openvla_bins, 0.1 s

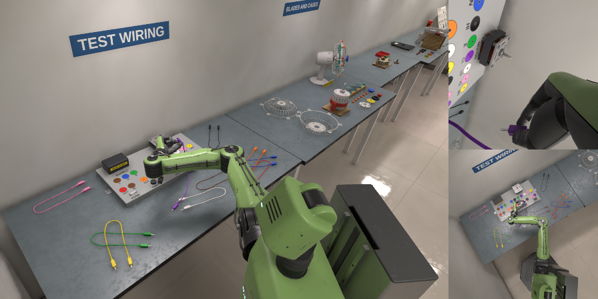R -194 -29 1274, 69 -28 66, -70 -48 53, 0, tips 15 36 124, 17 57 125, 6 45 63, -10 43 56. Base. Camera 957, 9 -79 -61

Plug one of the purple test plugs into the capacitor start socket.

139 128 144 122 137 147 2 128 128 128 128 128 128 128 128 128 128 128 128 128 128 128
